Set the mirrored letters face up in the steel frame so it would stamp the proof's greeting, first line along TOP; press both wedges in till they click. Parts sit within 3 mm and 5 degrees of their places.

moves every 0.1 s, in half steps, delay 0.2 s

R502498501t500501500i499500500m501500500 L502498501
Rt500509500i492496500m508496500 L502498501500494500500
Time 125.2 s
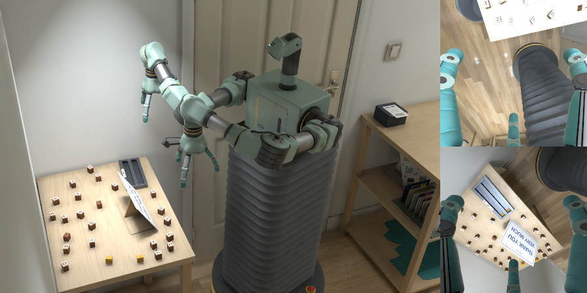C534 R443762696500600500565500424142t500418647i571541647m429541647e481731645 L485765603500600500435500576142t500582647i571459647m429459647e545720570

Rt500512500i490494500m510494500 L502498501500486500500
Rt500511500i491494500m509494500 L504498501500472500500
Rt500508499i491495499m509495499 L503498503500458500500
Rt500506500i491495500m509495500 L503498503500446500500
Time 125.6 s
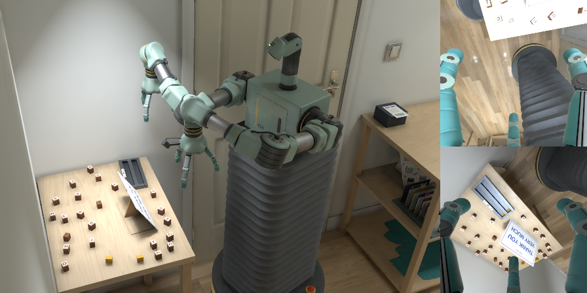C534 R443762696500600500565500424127t500428647i562536647m438536647e481731645 L485765603500600500431500573142t500582647i571459647m429459647e545720570

Rt500505500i491495500m509495500 L504498501500442500500
Rt500506500i490494500m510494500 L502496501500448500500
Rt500507500i490494500m510494500 L502496501500460500500
Rt500508500i490494500m510494500 L502498501500474500500
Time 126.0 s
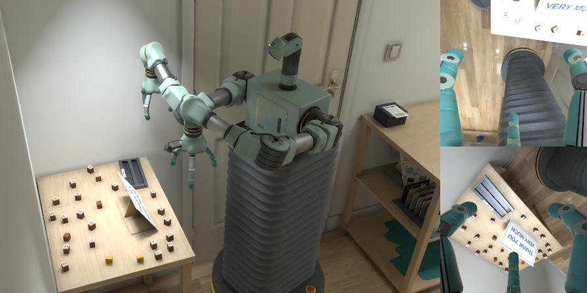C534 R443762696500600500565500424106t500436647i551530647m449530647e481731645 L485765603500600500412500548142t500582647i571459647m429459647e545721569

Rt500508500i490494500m510494500 L504498501
Rt500508500i490494500m510494500
Rt500508500i490494500m510494500
Rt500508500i489494500m511494500
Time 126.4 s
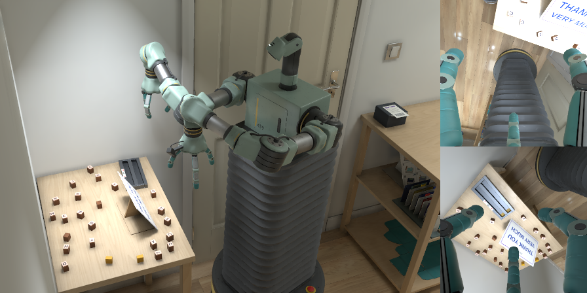C534 R443762696500600500565500424080t500446647i539523647m461523647e481731645 L485765603500600500406500534142t500582647i571459647m429459647e545722569

Rt500511500i489494500m511494500
Rt500512500i495497500m505497500
R504496501t500512500i495497500m505497500
R506494502t500512500 L504496501
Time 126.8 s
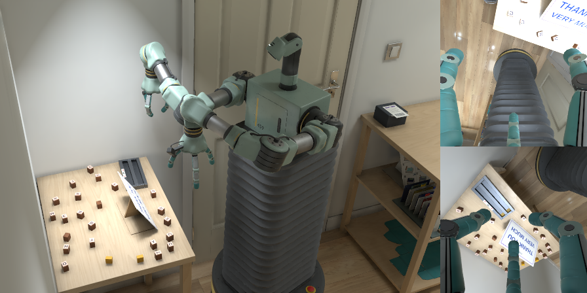C534 R443762696500600500565500424054t500458647i527516647m473516647e481731645 L485765603500600500406500534142t500582647i571459647m429459647e545722569

Rt500504499i493496498m507496498
Rt500514495i480488491m520488491
Rt500504499i496497498m504497498
Rt500512497i489494495m511494495
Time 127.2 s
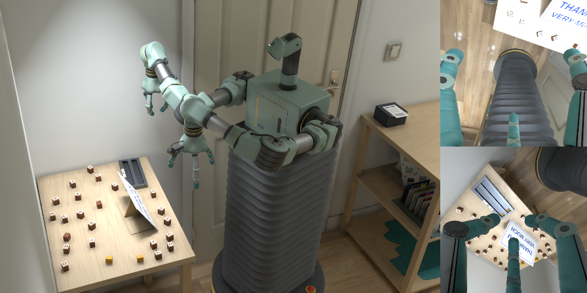C534 R443761696500600500565500424037t500470646i521512646m479512646e481730645 L485765603500600500406500534142t500582647i571459647m429459647e545722569

Rt500497503i511506505m489506505
B500500501
Ri510506504m490506504 B502500507
B506501518
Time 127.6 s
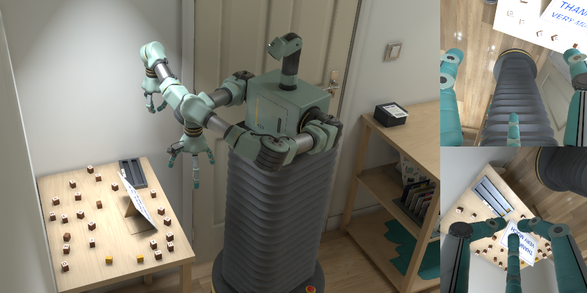C534 R443761696500600500565500424023t500477645i516509644m484509644e481730645 L485765603500600500406500534142t500582647i571459647m429459647e545722569

B510501531
L501500496 B514502543
R502498496 B517502554
B520503563
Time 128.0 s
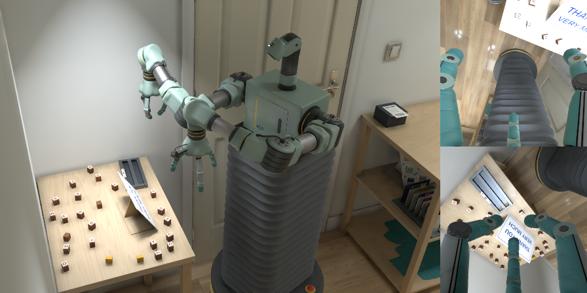C534 R441761687500600500569500428036t500474647i523513647m477513647e482730639 L488765596500600500404500528142t500582647i571459647m429459647e549722567

B522503571
B524504576
B526504580
B526504582
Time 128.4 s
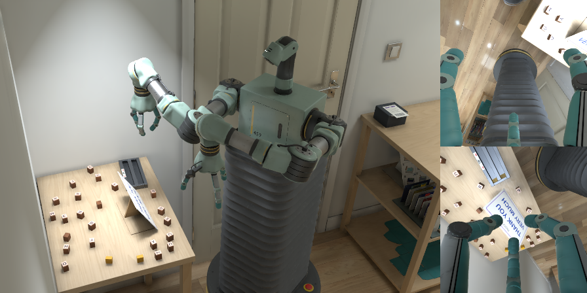C534 R437761655500600500581500442036t500473647i523513647m477513647e486730618 L501765575500600500400500510142t500582647i571459647m429459647e564722558

B526504582
B525504579
B523504573
B521503567
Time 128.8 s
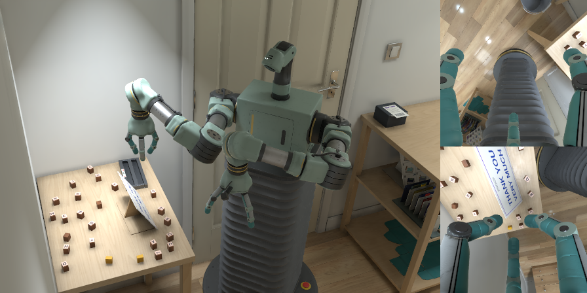C534 R442761616500600500593500462036t500473647i523513647m477513647e497730591 L522765552500600501401500486142t500582647i571459647m429459647e587722551

B518503558
B515502549
B512502537
B508501525
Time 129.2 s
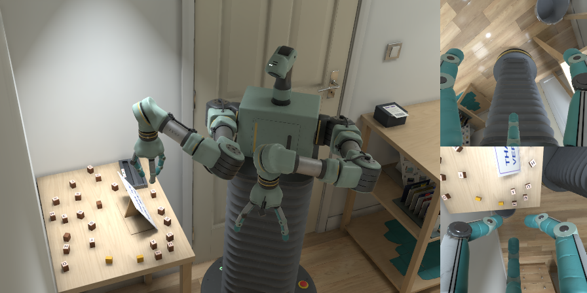C534 R452761586500600500598500480036t500473647i523513647m477513647e511730571 L542765538500600501405500469142t500582647i571459647m429459647e608722549

B504500512
hold
hold
hold
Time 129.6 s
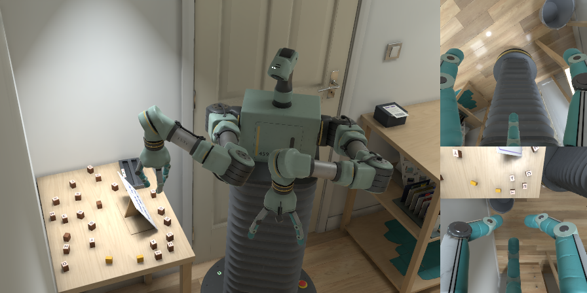C534 R456761576500600500599500486037t500473647i523513647m477513647e518730564 L549765534500600501407500463142t500582647i571459647m429459647e616722549

hold
hold
hold
hold
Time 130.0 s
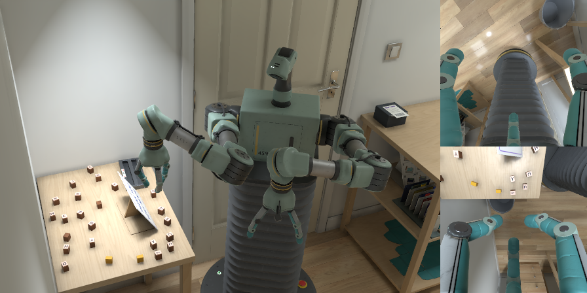C534 R456761577500600500599500486037t500473647i523513647m477513647e518730564 L549765535500600500407500463142t500582647i571459647m429459647e616722549

hold
hold
R501490502e500496500 L501490502e497494499
R501474502e500482500 L501474502e497478499
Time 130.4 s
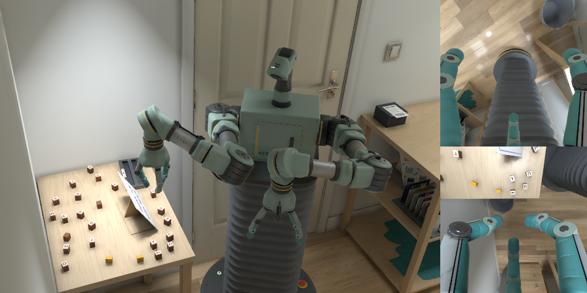C534 R456761577500600500599500486037t500473647i523513647m477513647e518730564 L549765535500600500407500463142t500582647i571459647m429459647e616722549

R501454502e500462500 L501454502e497460499
R502442504e500450500 L502442504e497448499
R502440504e500448500 L502440504e497446499
R502450504e499456498 L502450504e497452499
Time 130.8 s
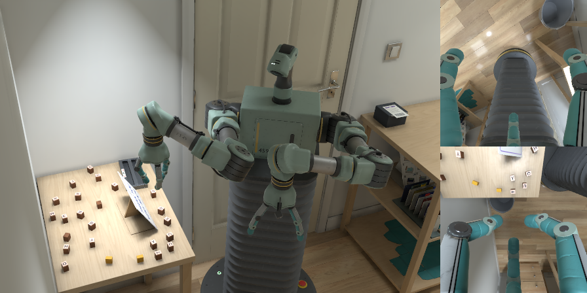C534 R456756577500600500599500486037t500473647i523513647m477513647e518727564 L549760534500600501407500463142t500582647i571459647m429459647e616718549

R501466502e499472498 L501466502e497468499
hold
hold
hold
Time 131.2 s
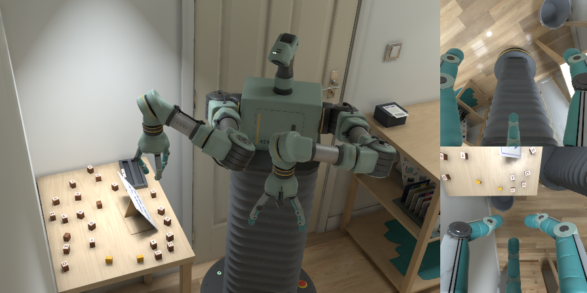C534 R456748577500600500599500486037t500473647i523513647m477513647e518718564 L549752535500600500407500463142t500582647i571459647m429459647e616709549

hold
hold
hold
E492500
E469501
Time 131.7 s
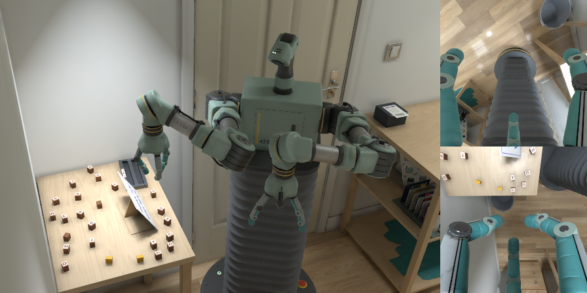C534 R456748577500600500599500486037t500473647i523513647m477513647e518717564 L549752534500600501407500463142t500582647i571459647m429459647e616709549

E436501
E402502
E376502
E366502
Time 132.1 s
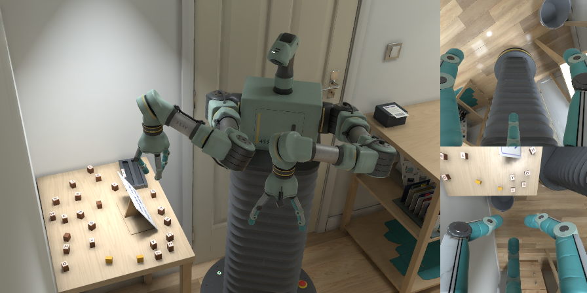C534 R456748577500600500599500486037t500473647i523513647m477513647e518717564 L549752534500600500407500463142t500582647i571459647m429459647e616709549

E372502
E395502
E431501
hold
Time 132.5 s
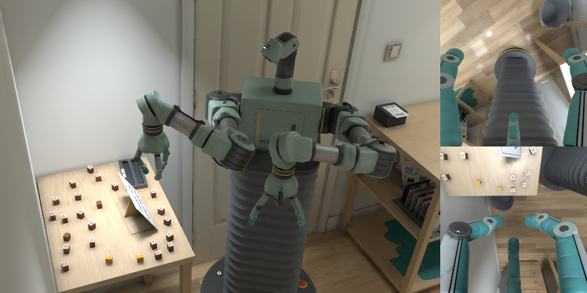C534 R456748577500600500599500486037t500473647i523513647m477513647e518717564 L549752534500600500407500463142t500582647i571459647m429459647e616709549

hold
hold
hold
hold
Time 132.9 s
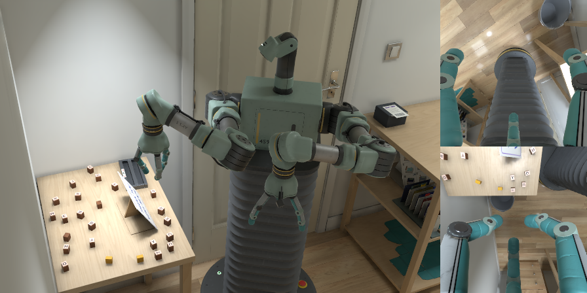C534 R456748577500600500599500486037t500473647i523513647m477513647e518717564 L549752534500600500407500463142t500582647i571459647m429459647e616709549

hold
R495496523505486495500
R486496546511470486500
R472502584516444473500
R462514610516422463500
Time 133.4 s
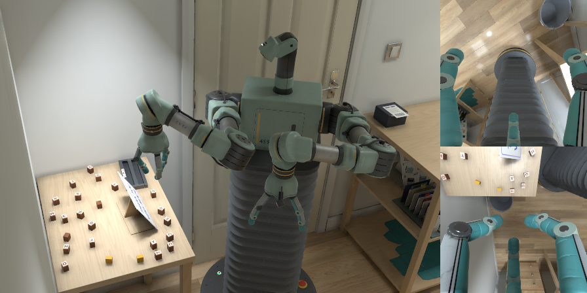C534 R455748579502600502599499490037t500473647i523513647m477513647e518717564 L549752534500600500407500463142t500582647i571459647m429459647e616709549

R456540619509406457500
R458568610501402457500
R466598583491400465500e422520500
R474618556483400474500
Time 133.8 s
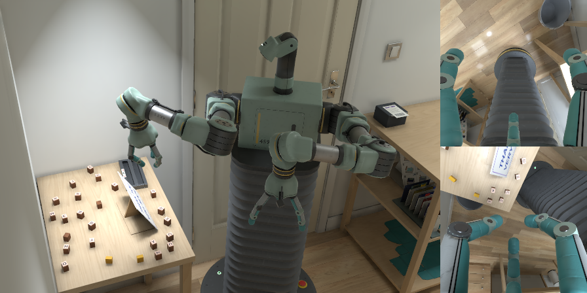C534 R449752597520597515590476535037t500473647i523513647m477513647e505706565 L549752535500600500407500463142t500582647i571459647m429459647e616709549

R485632521478396487500
R496634491476396497500
R507626457476394507500
R517614430477394511500
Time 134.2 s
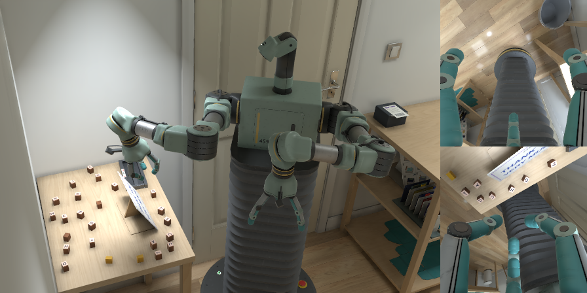C534 R444774606524595520548471583037t500473647i523513647m477513647e493711565 L548752534500600500407500463142t500582647i571459647m429459647e616709549

R530598408480396516500e623586490
R540582400482404517500
R541558413486422515500
R534538436490446510500e580520509
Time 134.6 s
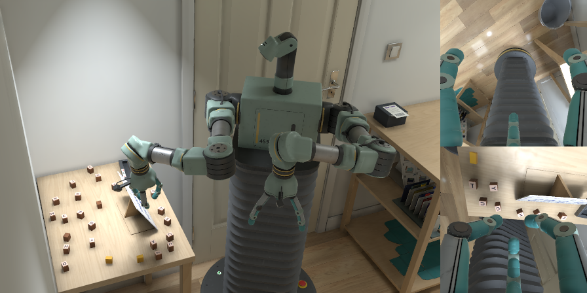C534 R447794593506598517488484598037t500473647i523513647m477513647e506724562 L549752534500600500407500463142t500582647i571459647m429459647e616709549

R522516466492470507500e541500507
R509504486e516492503
Re504494501
hold
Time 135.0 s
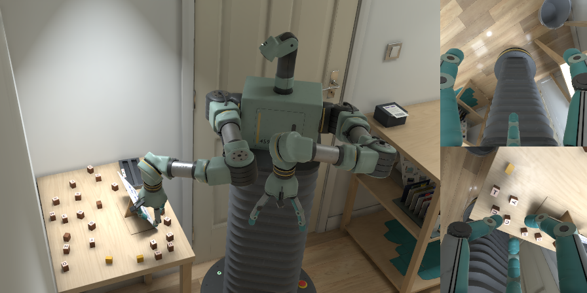C534 R452801582495599511459488590037t500473647i523513647m477513647e522731563 L549752534500600500407500463142t500582647i571459647m429459647e616709549

hold
hold
Re492480500
Re490452500
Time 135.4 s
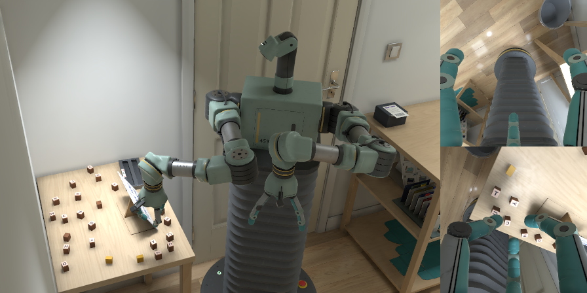C534 R452801581495599511458488590037t500473647i523513647m477513647e523730563 L549752534500600500407500463142t500582647i571459647m429459647e616709549

Re479434502
Re479426504
Re472426506
Re467428509
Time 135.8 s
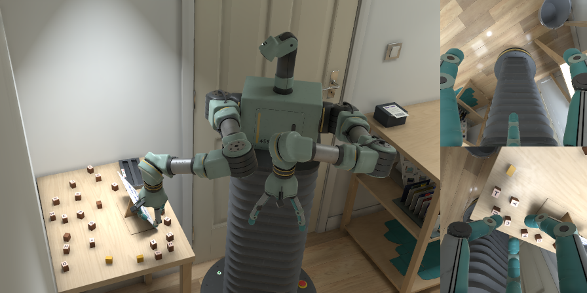C534 R452801581495599511458488590037t500473647i523513647m477513647e521723563 L549752534500600500407500463142t500582647i571459647m429459647e616709549

Re474444509
hold
R502498502
R502498502
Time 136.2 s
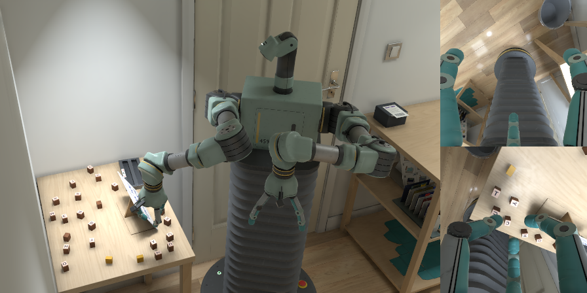C534 R452801581495599511458488590037t500473647i523513647m477513647e516710565 L549752534500600500407500463142t500582647i571459647m429459647e616709549

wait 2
R502502500500518500500
R502506498498540498500
R503514497497574497500
R503520495497602497500
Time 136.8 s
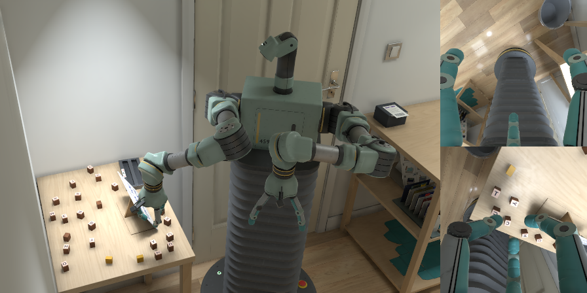C534 R452802581495599511460488591037t500473647i523513647m477513647e515709565 L549752534500600500407500463142t500582647i571459647m429459647e616709549

R503524495495620497500
R506524493495624497500
R506524493494626499500
R508524493494626501500e495546495
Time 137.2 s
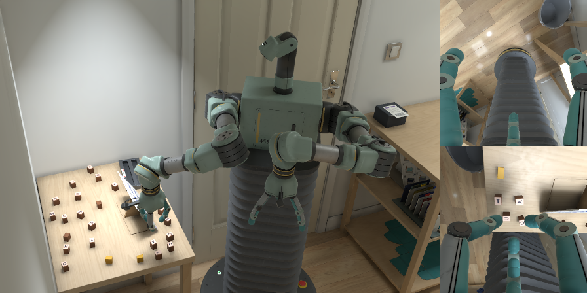C534 R453805580503600510514490599037t500473647i523513647m477513647e513715563 L549752534500600500407500463142t500582647i571459647m429459647e616709549

R508524493493626503500
R508524493493626505500
R508526493495624505500
R508524493495624505500e530554502
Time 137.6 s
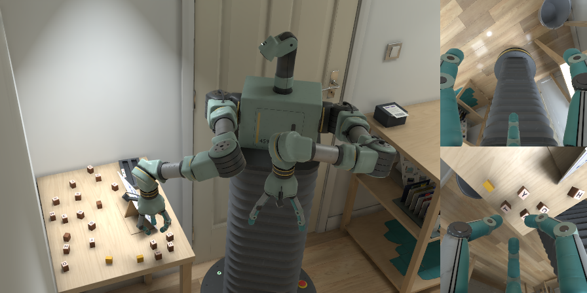C534 R454810578507600502579493561037t500473647i523513647m477513647e512723562 L549752534500600500407500463142t500582647i571459647m429459647e616709549

R508524493497626505500
R508524491497626505500
R508524491499626506500e543546509
R508524491499624506500e534508505
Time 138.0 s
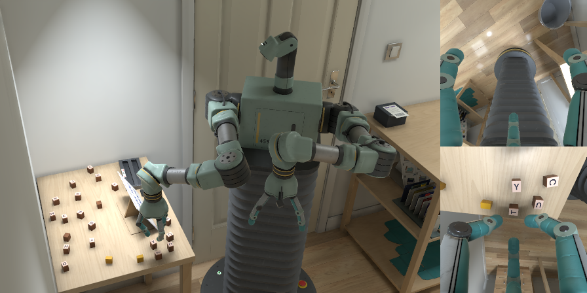C534 R455815576502600495599497489037t500473647i523513647m477513647e517733563 L549752534500600500407500463142t500582647i571459647m429459647e616709549

R508524491501624506500e518476502
R506522491503622507500e508464500
R506522489503622505500e506472499
R506522489503620505500e502490500
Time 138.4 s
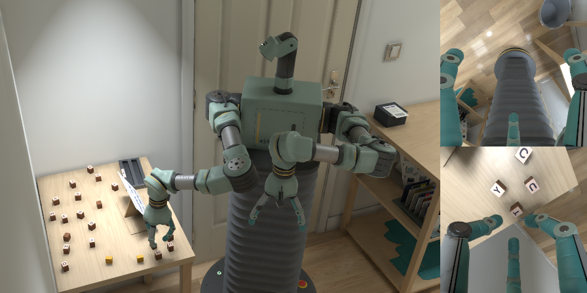C534 R456820575495600496564500423037t500473647i523513647m477513647e523736564 L549752534500600500407500463142t500582647i571459647m429459647e616709549

R506524491505620503500e500506500
R506522491505620503500e502518500
R504518493505604503500
R503516495504582501500
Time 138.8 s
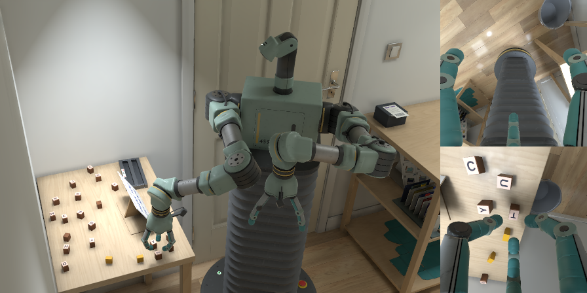C534 R457824573491600504496503400037t500473647i523513647m477513647e524733564 L549752534500600500407500463142t500582647i571459647m429459647e616709549

R502508498502550500500
R502502500500526500500
hold
hold
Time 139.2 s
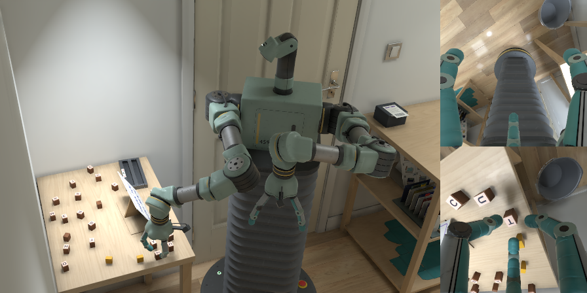C534 R457827571494599511445506417037t500473647i523513647m477513647e523737564 L549752534500600500407500463142t500582647i571459647m429459647e616709549

hold
R500514502500498500500
R500530502
R500540502
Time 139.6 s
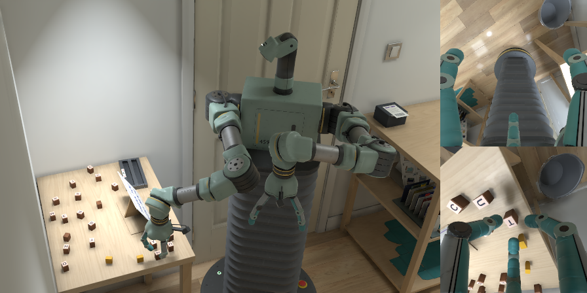C534 R457828571495599511442506419037t500473647i523513647m477513647e523737564 L549752534500600500407500463142t500582647i571459647m429459647e616709549

R500534502498498500500
R500520502
hold
R501500504500500500500
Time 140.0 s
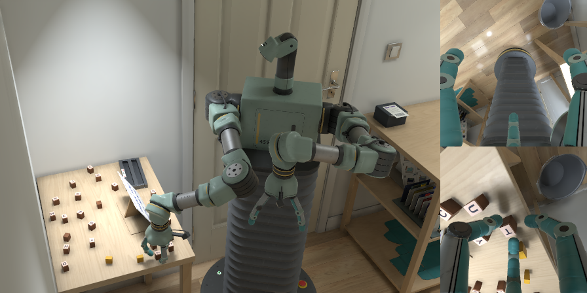C534 R457834571495599511443506418037t500473647i523513647m477513647e523742564 L549752534500600500407500463142t500582647i571459647m429459647e616709549

hold
hold
Rt500507500m506496500
hold
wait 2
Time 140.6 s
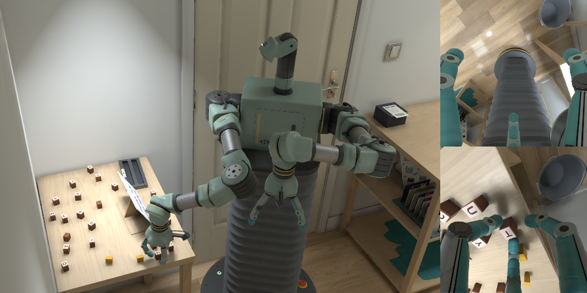C534 R457835572495599511443506418035t500475647i523513647m478513647e522743564 L549752534500600500407500463142t500582647i571459647m429459647e616709549

Rt500503499m503498499
Rt500504499m505498499
Rt500505498m506497498
Rt500505498m506496498
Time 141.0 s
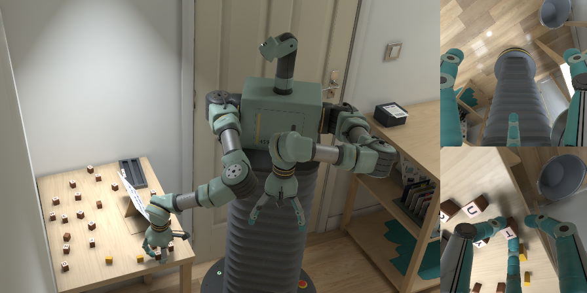C534 R457835572495599511443506418028t500480647i523513647m482511647e522743564 L549752534500600500407500463142t500582647i571459647m429459647e616709549

Rt500505497m505494497
Rm504492497
hold
hold
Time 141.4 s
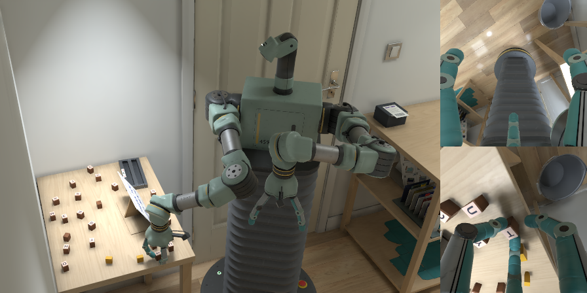C534 R457835572495599511443506418027t500481646i523513647m484511647e522743564 L549752534500600500407500463142t500582647i571459647m429459647e616709549

R502476502e497478497
R499452504
R493420521
R484404546500502502500
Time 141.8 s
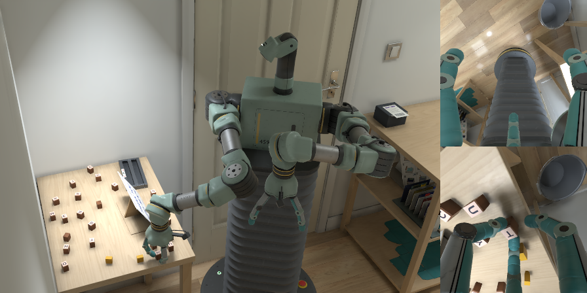C534 R457833572495599511443506418027t500481646i523513647m484510647e522742564 L549752534500600500407500463142t500582647i571459647m429459647e616709549

R469394585
R459392616499504504500e448418495
R452392637499506504500e418410499
R451398643499506504500
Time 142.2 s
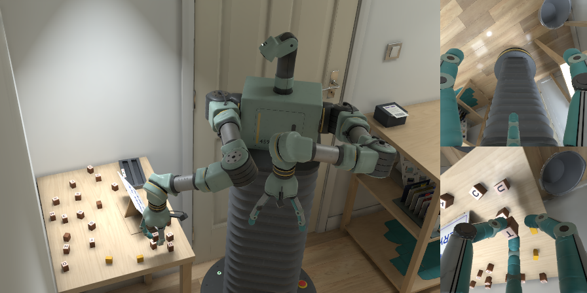C534 R454817581494599510442505418027t500481646i523513647m484510647e521731563 L549752534500600500407500463142t500582647i571459647m429459647e616709549

R451430643500506502500
R451464643499504504500
R451490643499504504500e353494517
R451498641499504504500e342500531
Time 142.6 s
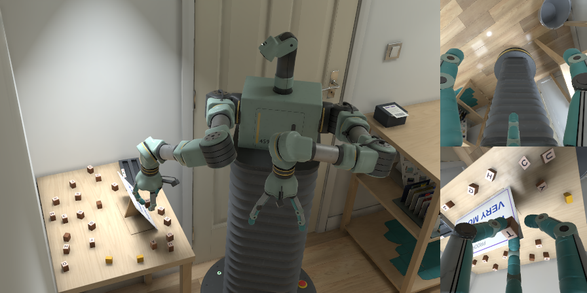C534 R445801605492599509439503421027t500481646i523513647m484510647e505715563 L549752535500600500407500463142t500582647i571459647m429459647e616709549

R451498641499506504500e337502547
R451498643499506504500e337508561
R453498643501506506500e345508575
R453498643501504506500
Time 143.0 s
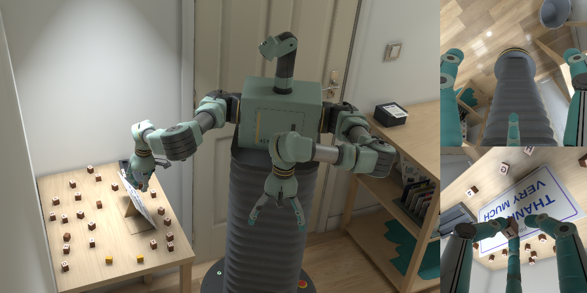C534 R436801630490599508437500422027t500481646i523513647m484510647e476714569 L549752534500600500407500463142t500582647i571459647m429459647e616709549

R453496641499504506500
R453496641499504506500
R453500641499506504500
R453508641499506504500e400516624
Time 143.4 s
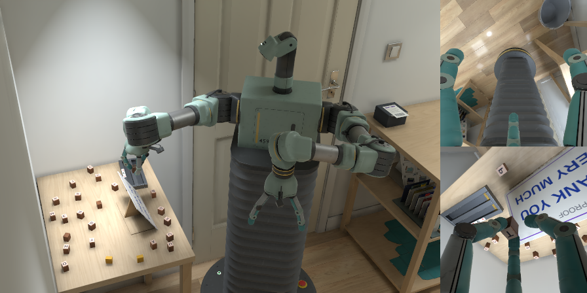C534 R427801655487599508435498424027t500481646i523513647m484510647e447715585 L549752535500600500407500463142t500582647i571459647m429459647e616709549

R453540641499504504500e407534636
R453574641501504506500e418554644
R453600641501504506500
R454602635501506506500
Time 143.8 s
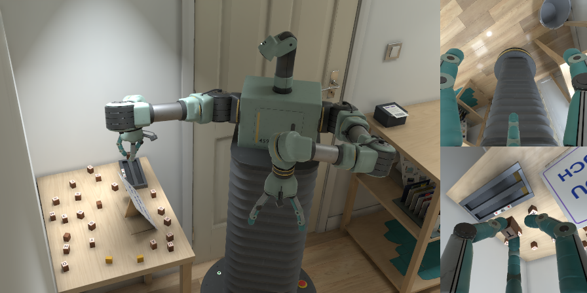C534 R418805680486599507433496426027t500481646i523513647m484510647e427717609 L549752535500600500407500463142t500582647i571459647m429459647e616709549

R461584612
R472560582499504504500
R486530544
R496510518
